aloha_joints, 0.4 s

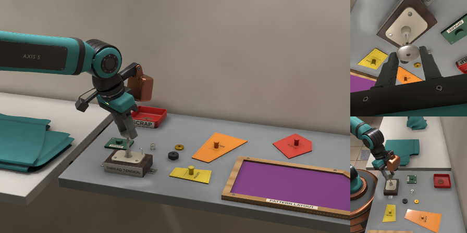R joints 35 -14 120 0 55 0, 478 -296 111, 27 -19 -94, 57 82 0, 37. Camera -817 -781 758, 88 24 -40, 27 -96 0
[0.617, -0.251, 2.094, 0.001, 0.962, -0.006, 0.34]

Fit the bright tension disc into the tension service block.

[0.617, -0.247, 2.111, 0.001, 0.940, -0.006, 0.27]
